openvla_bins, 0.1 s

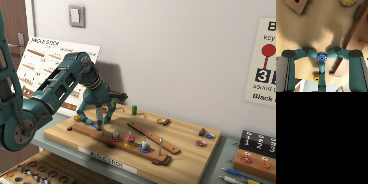R -140 119 828, -5 94 33, -69 21 -70, 30, tips 0 -23 137, 20 12 136, -20 12 136. Base. Camera 414, 5 -94 -33

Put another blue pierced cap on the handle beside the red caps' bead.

128 128 128 128 128 128 48 128 130 128 126 127 128 130 127 128 128 128 128
